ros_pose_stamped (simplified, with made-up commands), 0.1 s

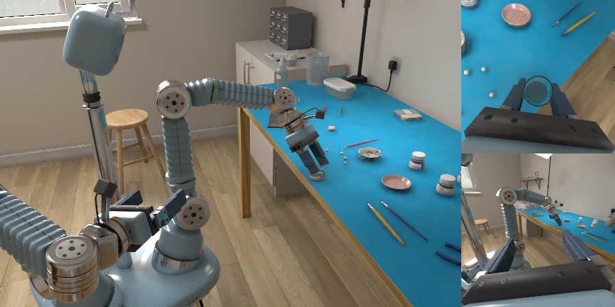R 362 -56 209, -44 90 -7, 87 44 22, 94. L 311 511 44, 60 12 -79, 20 -98 0, 50. Camera 961 -365 634, -69 57 -45, 65 76 -3
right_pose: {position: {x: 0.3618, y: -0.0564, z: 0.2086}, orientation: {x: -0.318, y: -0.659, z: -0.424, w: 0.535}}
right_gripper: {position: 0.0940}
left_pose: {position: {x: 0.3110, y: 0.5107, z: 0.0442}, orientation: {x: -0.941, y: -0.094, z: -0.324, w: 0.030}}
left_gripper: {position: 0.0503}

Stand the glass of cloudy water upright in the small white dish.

right_pose: {position: {x: 0.3619, y: -0.0564, z: 0.2086}, orientation: {x: -0.317, y: -0.659, z: -0.424, w: 0.534}}
left_pose: {position: {x: 0.3121, y: 0.5131, z: 0.0547}, orientation: {x: -0.940, y: -0.102, z: -0.323, w: 0.032}}
left_gripper: {position: 0.0404}
